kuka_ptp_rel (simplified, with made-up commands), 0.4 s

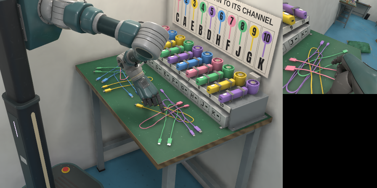R joints 73 82 -126 130 -151 89 7, 292 -399 58, 34 -7 -94, -35 -94 -5, 71, tips 15 -12 123, 15 105 124, 7 44 74, -10 40 66, -21 39 60. Torso joints 767. Base. Camera -658 -1131 892, 64 54 -55, 65 -76 0

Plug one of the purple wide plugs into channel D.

PTP_REL {A1 1.05, A2 -10.20, A3 9.18, A4 -11.74, A5 28.96, A6 3.93, A7 10.31}
GRIP(44.4)
SET_thumb({thumb_x 0.2, thumb_y 15.2, thumb_z -1.1})
SET_index({index_x 0.5, index_y -18.7, index_z -11.2})
